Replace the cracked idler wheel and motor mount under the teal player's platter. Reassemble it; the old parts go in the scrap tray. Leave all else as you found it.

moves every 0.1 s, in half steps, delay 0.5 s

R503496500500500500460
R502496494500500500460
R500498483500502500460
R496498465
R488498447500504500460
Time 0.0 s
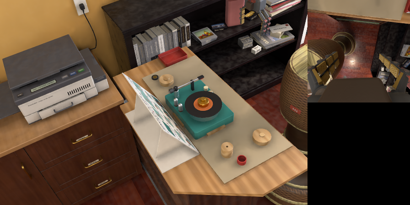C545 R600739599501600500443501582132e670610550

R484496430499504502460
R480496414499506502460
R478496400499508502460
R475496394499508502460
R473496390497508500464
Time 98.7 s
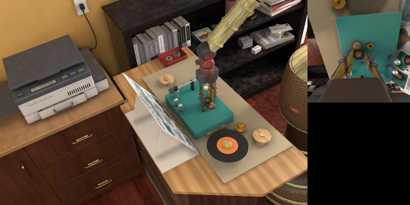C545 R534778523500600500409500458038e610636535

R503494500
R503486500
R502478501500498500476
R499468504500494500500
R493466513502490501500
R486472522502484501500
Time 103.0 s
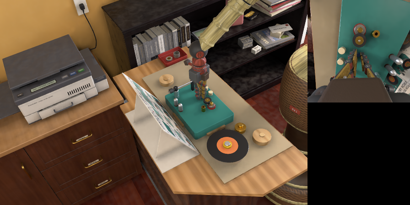C545 R526782533500600500425500434011e603641540

R525460469
R527474465
R529492467
R525506471
R519512477500500500500
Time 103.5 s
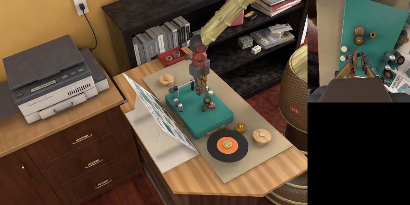C545 R527773532500600499425499434011e607637540

R514514483
R510512490
R507508497
R503502500
hold
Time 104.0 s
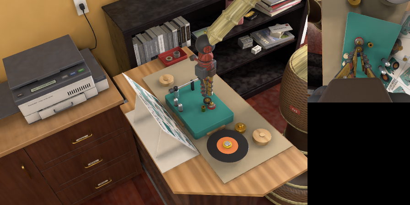C545 R533770524500600500425500434011e613633537

hold
hold
R503498500
R503502500
R503504500
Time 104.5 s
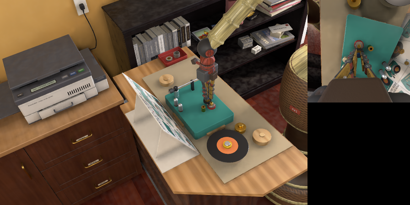C545 R534773522500600500425500434011e612634535

R503506500
R503508500
R503508500
R503508500
R503512500
R503516500
R503520500
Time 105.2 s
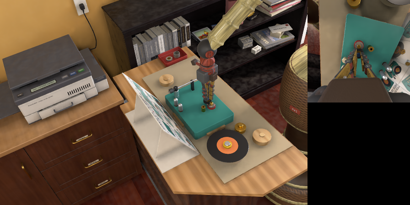C545 R534775522500600500425500434011e611635535

R503520500
hold
hold
R503510500
R503500500500500500511
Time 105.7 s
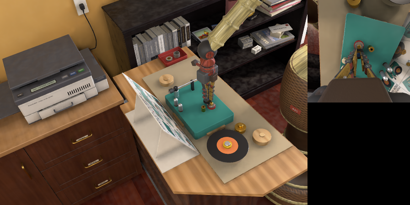C545 R534776522500600500425500434011e610636535

R503496500
hold
hold
hold
hold
hold
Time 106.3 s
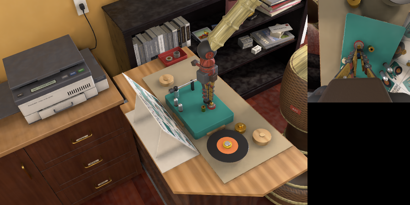C545 R534776522500600500425500434011e610635535

R504490501
R504482498500500500512
R505474489
R507472476
R510472458
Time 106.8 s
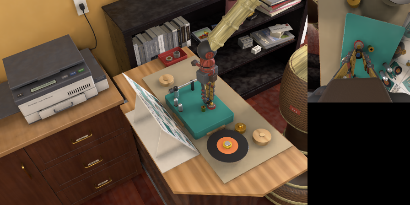C545 R534776522500600500425500434022e611635535

R513476441500502500500
R517480421500504500500
R519486408
R521490399500504500500
R524496394498504499500
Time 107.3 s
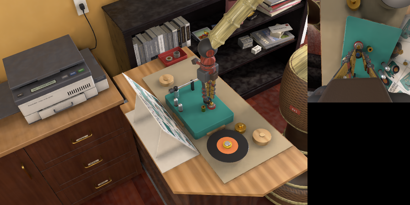C545 R535771520500600500425500434022e614633534

R525496390497504500500
R523496389497504500500
R522496390
R523498393498504499500
R521502402
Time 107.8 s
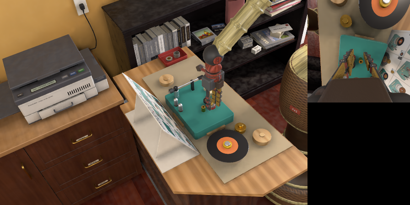C545 R539768498500600501423500436034e616632524

R520508414498504499500
R513514433
R511516451497502500500
R507516470
R504514484
